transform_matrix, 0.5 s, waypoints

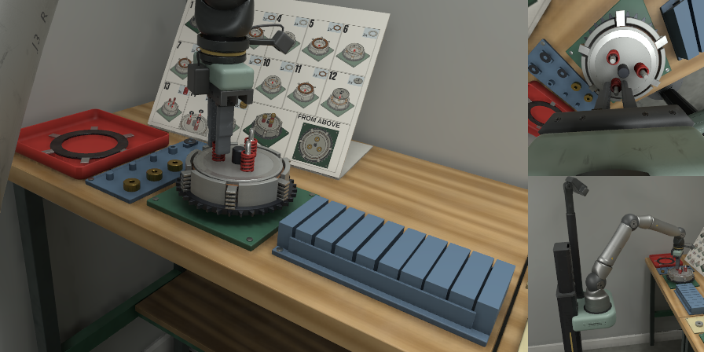R 581 203 90, 0 0 -100, -50 -86 0, 19. Camera 23 -224 372, 77 48 -43, 55 -83 7
matrix: 0.865 -0.502 -0.001 0.581 -0.502 -0.865 0.002 0.203 -0.002 -0.002 -1.000 0.090; gripper: 0.019

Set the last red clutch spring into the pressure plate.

matrix: 0.865 -0.502 -0.002 0.580 -0.502 -0.865 0.002 0.203 -0.002 -0.001 -1.000 0.090; gripper: 0.030
